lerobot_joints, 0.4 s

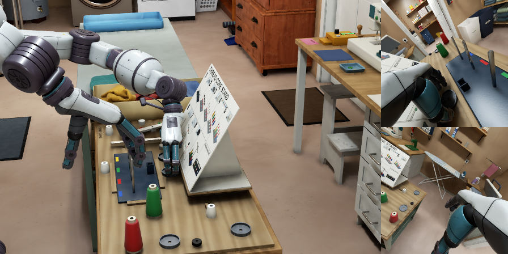R joints 32 147 -38 110 -7 26 138, 538 -624 404, 0 0 -100, 100 0 0, 119, tips 21 -14 152, 30 130 154, 6 130 155. L joints 102 33 -90 85 107 -54 -50, 746 -1 47, 0 -1 -100, 3 100 -1, 65, tips 22 -15 153, 34 -101 154, 9 -101 154. Torso joints 443. Base. Camera 563 -1747 971, 13 90 -41, 99 -15 -2
{"right_j1.pos": 32.2, "right_j2.pos": 146.6, "right_j3.pos": -37.6, "right_j4.pos": 110.0, "right_j5.pos": -6.9, "right_j6.pos": 25.6, "right_j7.pos": 137.8, "right_grip.pos": 100, "right_thumb_x.pos": 21.3, "right_thumb_y.pos": -13.6, "right_thumb_z.pos": 151.9, "right_index_x.pos": 29.9, "right_index_y.pos": 129.6, "right_index_z.pos": 153.6, "right_middle_x.pos": 5.8, "right_middle_y.pos": 130.3, "right_middle_z.pos": 154.5, "left_j1.pos": 102.3, "left_j2.pos": 33.0, "left_j3.pos": -89.7, "left_j4.pos": 84.9, "left_j5.pos": 106.8, "left_j6.pos": -53.9, "left_j7.pos": -50.5, "left_grip.pos": 55, "left_thumb_x.pos": 21.6, "left_thumb_y.pos": -15.5, "left_thumb_z.pos": 153.1, "left_index_x.pos": 33.8, "left_index_y.pos": -100.7, "left_index_z.pos": 154.4, "left_middle_x.pos": 9.2, "left_middle_y.pos": -101.0, "left_middle_z.pos": 154.1, "t1.pos": 443.3, "forward.pos": 0.0, "left.pos": 0.0, "turn_left.pos": 0.0}

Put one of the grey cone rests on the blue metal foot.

{"right_j1.pos": 32.0, "right_j2.pos": 146.6, "right_j3.pos": -37.4, "right_j4.pos": 109.9, "right_j5.pos": -6.9, "right_j6.pos": 25.6, "right_j7.pos": 137.9, "right_grip.pos": 100, "right_thumb_x.pos": 21.2, "right_thumb_y.pos": -13.5, "right_thumb_z.pos": 151.9, "right_index_x.pos": 30.0, "right_index_y.pos": 129.5, "right_index_z.pos": 153.6, "right_middle_x.pos": 5.7, "right_middle_y.pos": 130.2, "right_middle_z.pos": 154.5, "left_j1.pos": 100.1, "left_j2.pos": 32.5, "left_j3.pos": -89.1, "left_j4.pos": 83.2, "left_j5.pos": 106.7, "left_j6.pos": -53.4, "left_j7.pos": -53.0, "left_grip.pos": 54, "left_thumb_x.pos": 21.7, "left_thumb_y.pos": -15.2, "left_thumb_z.pos": 153.1, "left_index_x.pos": 33.8, "left_index_y.pos": -100.9, "left_index_z.pos": 154.4, "left_middle_x.pos": 9.2, "left_middle_y.pos": -101.1, "left_middle_z.pos": 154.0, "t1.pos": 443.3, "forward.pos": 0.0, "left.pos": -0.1, "turn_left.pos": 0.0}
